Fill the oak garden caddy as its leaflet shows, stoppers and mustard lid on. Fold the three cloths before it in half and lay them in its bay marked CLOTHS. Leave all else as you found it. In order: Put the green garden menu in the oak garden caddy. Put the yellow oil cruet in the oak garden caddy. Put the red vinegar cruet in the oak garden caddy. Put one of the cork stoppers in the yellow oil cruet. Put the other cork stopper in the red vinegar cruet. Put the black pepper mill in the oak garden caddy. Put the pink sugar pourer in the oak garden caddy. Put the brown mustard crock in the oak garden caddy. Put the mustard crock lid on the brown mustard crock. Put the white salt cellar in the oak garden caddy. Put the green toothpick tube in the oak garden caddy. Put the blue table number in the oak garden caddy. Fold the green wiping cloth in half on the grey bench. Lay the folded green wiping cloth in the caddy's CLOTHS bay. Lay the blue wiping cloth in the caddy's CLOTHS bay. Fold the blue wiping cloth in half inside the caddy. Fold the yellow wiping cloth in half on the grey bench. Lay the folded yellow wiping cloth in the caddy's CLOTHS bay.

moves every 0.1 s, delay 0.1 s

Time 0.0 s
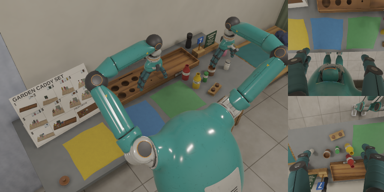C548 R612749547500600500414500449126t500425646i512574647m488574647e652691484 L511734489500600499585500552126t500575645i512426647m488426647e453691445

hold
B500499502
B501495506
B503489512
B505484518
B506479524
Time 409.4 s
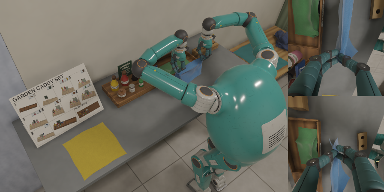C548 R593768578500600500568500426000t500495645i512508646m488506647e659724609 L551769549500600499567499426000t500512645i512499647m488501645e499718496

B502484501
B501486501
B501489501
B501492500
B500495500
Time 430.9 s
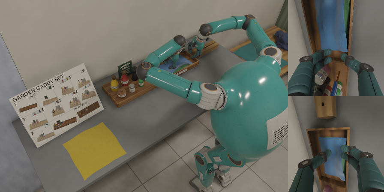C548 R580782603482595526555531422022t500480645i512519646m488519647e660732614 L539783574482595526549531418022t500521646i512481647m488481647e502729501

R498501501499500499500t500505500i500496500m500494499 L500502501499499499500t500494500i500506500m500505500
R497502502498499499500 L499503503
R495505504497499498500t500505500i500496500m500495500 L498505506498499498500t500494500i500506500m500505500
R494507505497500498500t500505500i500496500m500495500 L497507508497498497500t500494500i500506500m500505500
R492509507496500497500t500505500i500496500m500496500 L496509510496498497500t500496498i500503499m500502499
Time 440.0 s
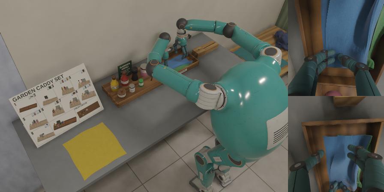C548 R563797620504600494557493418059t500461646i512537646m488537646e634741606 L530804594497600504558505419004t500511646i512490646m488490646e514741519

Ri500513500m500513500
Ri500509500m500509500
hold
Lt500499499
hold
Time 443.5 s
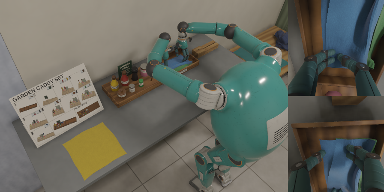C548 R565803619503600495558494419050t500464645i512531646m488531647e636744607 L530804594497600504558505419003t500511645i512490646m488490646e514741519

Ri500492500m500491500 Lt500501501
Ri500492500m500491500
Ri500491500
hold
hold
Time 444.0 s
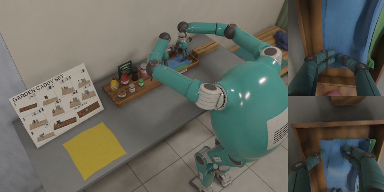C548 R565803619504600495558494419042t500463646i512523647m488522647e636744607 L530804594497600504558505419003t500511646i512490646m488490646e514741519

hold
hold
R499504501500500499500
R499504501499500499500
R499504501499500499500 Lt500502500
R500504500499500499500
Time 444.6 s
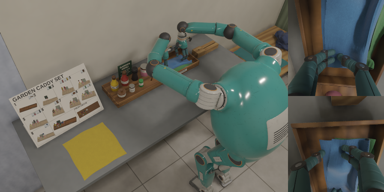C548 R565803619505600494558493419040t500464645i512521647m488521647e635744606 L530804594497600504558505419004t500511646i512490646m488490646e514741519

R500504500
hold
Ri500493500m500492500 Lt500501501
Ri500489497m500488497
Ri500489497m500488496
Ri500489497m500488496
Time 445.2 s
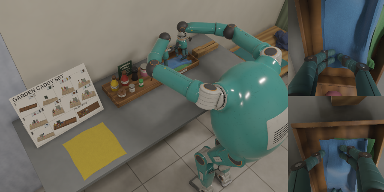C548 R565803619505600494558492419031t500464645i512513645m488511645e635744606 L530804594497600504558505419004t500511645i512490646m488490646e514741519

Ri500490498m500490497
Ri500491498m500492498
hold
hold
Ri500498499
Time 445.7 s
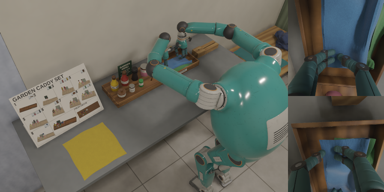C548 R565803619505600494558493419019t500464645i512501642m488501642e635744606 L530804594497600504558505419004t500511645i512490646m488490646e514741519

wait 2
R500503500
R500502500
R501500499
R501497498
R502495498 L499502500
R503494497
R504496495
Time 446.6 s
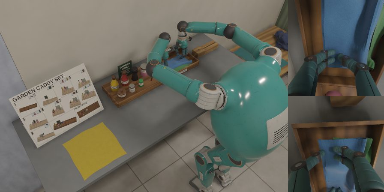C548 R566801618505600494558492419020t500463646i512501642m488501642e636743607 L530804594497600504558505419004t500511646i512490646m488490646e514741519

R504499494
R505501495
R505502496
R503504497
R501506498
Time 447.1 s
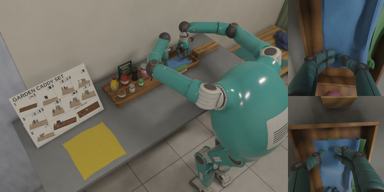C548 R568801615505600494558492419020t500463646i512501642m488501642e639743608 L530804594497600504558505419004t500511646i512490646m488490646e514741519

R500505499
R500503500
hold
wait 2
R499501501
R498501502
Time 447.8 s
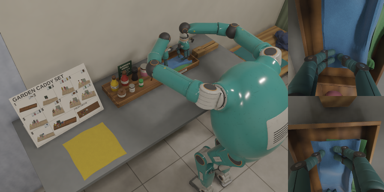C548 R568802615505600494558492419020t500464646i512501642m488501642e639744608 L530804594497600504558505419004t500511646i512490646m488490646e514741519

R497501504 Lt500500501
R497501505
R497501505
R497501504
R497501504 Lt500501500
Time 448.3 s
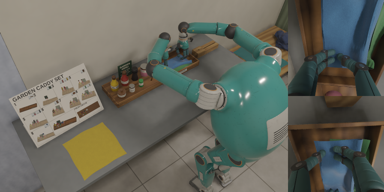C548 R567802617505600494558492419019t500465645i512501642m488501642e637744607 L530804594497600504558505419004t500511646i512490646m488490646e514741519

R497501504
hold
hold
hold
R500499500 L499500500
R500497500 L499498500t500500499
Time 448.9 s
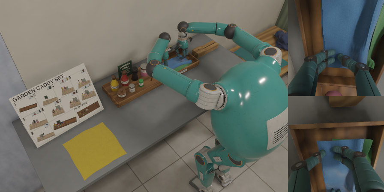C548 R566802618505600494558492419019t500465645i512501642m488501642e636743607 L530804594497600504558505419004t500511646i512490646m488490646e514741519

R500494500 L499493500
R500491500 L500488499
R501487499 L502485498
R502486498 L503484496
R504485496501500501500 L505484493499500499500t500500501
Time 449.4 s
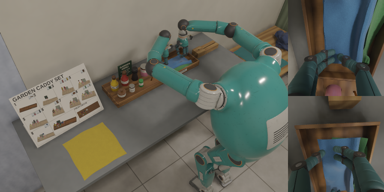C548 R567797618505600493558492419020t500464646i512501642m488501642e637741607 L531798593497600504558505419004t500511645i512490646m488490646e514738519

R505486493 L506486490
R507488491501500501500 L507488488499500499500
R508489490502500501500 L508489487499500499500
R509490489502500502500 L508489486499500499500
R509490489 L508490486498500499500
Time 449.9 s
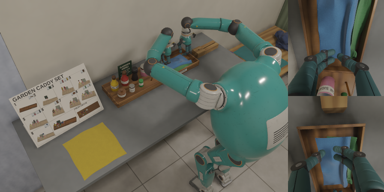C548 R570790613502600497558496419020t500464646i512501642m488501642e643738610 L534791587498600503558503419004t500511646i512490646m488490646e511735515

R509490490501500501500 L508490486
R508491490502500501500 L508490487499500499500
R507492491 L507491488499500499500
R505494493501500501500 L505493490499500499500
R503495496 L504495493
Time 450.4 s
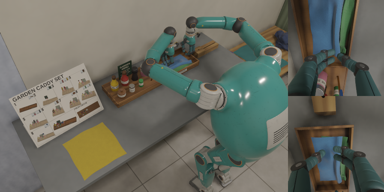C548 R574786608500600500558500419020t500464646i512501642m488501642e648735612 L538786580500600501558501419004t500511646i512490646m488490646e508732512

R502497497 L503498496
hold
L500500500
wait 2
R502501498 L501500498
R505501494 L503501494
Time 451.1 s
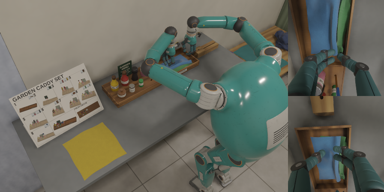C548 R575785608500600500558500419020t500464646i512501642m488501642e649735612 L539785579500600500558500419004t500511646i512490646m488490646e508732511

R509501489 L506502489
R512501485 L510502485499500500500
R516502481 L513502480
R519503477 L515503476
R520503475 L516504474
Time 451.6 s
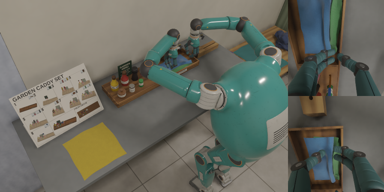C548 R581786600500600500558500419020t500464646i512501642m488501642e655736613 L544786571500600500558500419004t500511646i512490646m488490646e505732507

R520504475 L516505473
R520505475 L516506473
R521506475 L516507474
R520507475499500500500 L516508475
R519508476 L515508476
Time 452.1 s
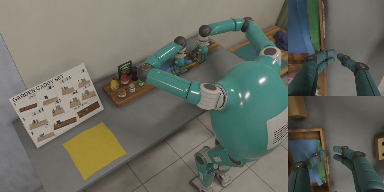C548 R592788586500600501558500419020t500464646i512501642m488501642e662737614 L553789557500600500558500419004t500511646i512490646m488490646e502734502

R517507480 L513507479e497500494
R514506483 L510506483
R509504488 L507505488
R505503493 L504504493
R502501498 L502501497
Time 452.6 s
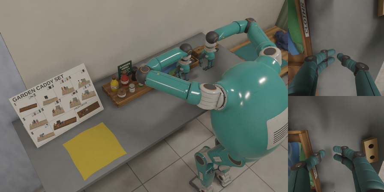C548 R599792577500600500558500419020t500464646i512501642m488501642e664739615 L558792548500600500558500419004t500511646i512490646m488490646e501734499

hold
R501500500 L500500500
hold
R500500500
B500501500
B500503500
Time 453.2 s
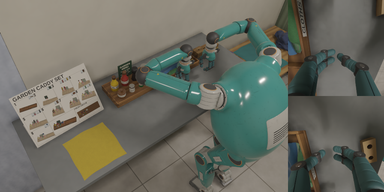C548 R600792577500600500558500419020t500464646i512501642m488501642e664739615 L559793547500600500558500419004t500511646i512490646m488490646e501735499

B500505500
B500507500
B500508500
B500510500
B499512500
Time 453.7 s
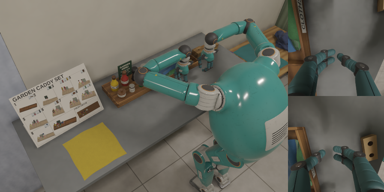C548 R597792575500600500558500419020t500464646i512501642m488501642e661739612 L556793545500600500558500419004t500511646i512490646m488490646e498735497

B499515500
B499516500
B500518501
B500520501
B500521500
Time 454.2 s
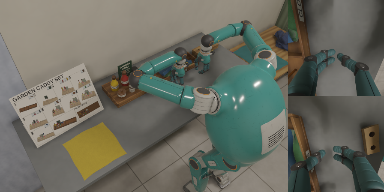C548 R589792569500600500558500419020t500464646i512501642m488501642e653739607 L548792540500600500558500419004t500511646i512490646m488490646e491735491

B499523500
B499524500
B499526500
B499527500
B499529501
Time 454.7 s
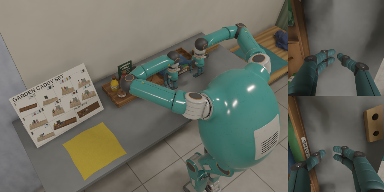C548 R579792561500600500558500419020t500464646i512501642m488501642e643739599 L538793532500600500558500419004t500511646i512490646m488490646e480735483

B499531501
B499532500
B499533500
B499534500
B499535501
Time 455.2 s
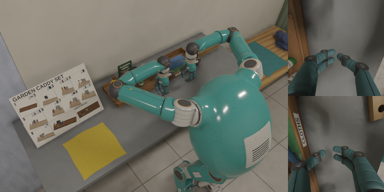C548 R565792550500600500558500419020t500464646i512501642m488501642e629739588 L524793521500600500558500419004t500511646i512490646m488490646e466735473

B499536501
B499537501
B499537500
B499538500
B499539500
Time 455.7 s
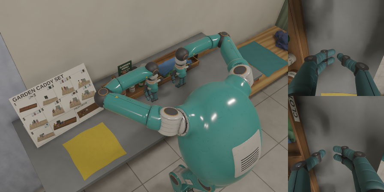C548 R549792538500600500558500419020t500464646i512501642m488501642e613739576 L507793509500600500558500419004t500511646i512490646m488490646e450735460

B499540501
B499540501
B499541500
B499541500
B499541501
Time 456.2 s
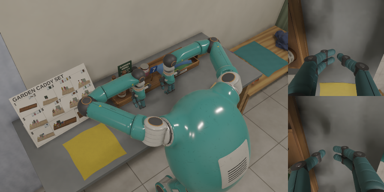C548 R531792525500600500559500419020t500464646i512501642m488501642e595739563 L490793495500600500559500419004t500511646i512490646m488490646e433735447

B499541501
B499541500
B499541500
B498541501
B498541501
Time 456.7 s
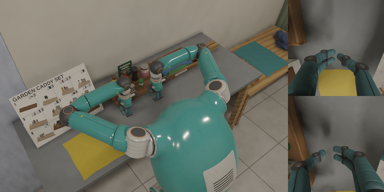C548 R513792512500600500559500419020t500464646i512501642m488501642e577739550 L472793482500600500559500419004t500511646i512490646m488490646e415735433

B499541500
B499540500
B499539501
B499539501
B499538500
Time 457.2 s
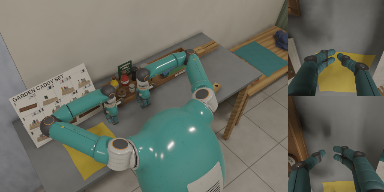C548 R496792498500600500559500419020t500464646i512501642m488501642e560739537 L455793468500600500559500419004t500511646i512490646m488490646e398735420

B499537500
B499536500
B499536501
B499535501
B499533500
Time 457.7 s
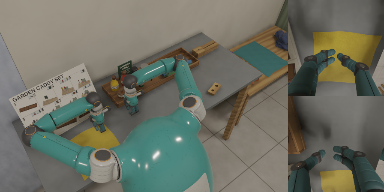C548 R480792486500600500559500419020t500464646i512501642m488501642e544739525 L439793456500600500559500419004t500511646i512490646m488490646e383735407

B499532500
B499531500
B499529501
B499528501
B499527500
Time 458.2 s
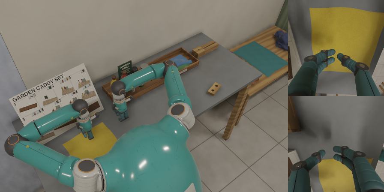C548 R467792476500600500559500419020t500464646i512501642m488501642e531739515 L426793446500600500559500419004t500511646i512490646m488490646e370735397

B500525500
B500523500
B499522500
B499521500
B499519501
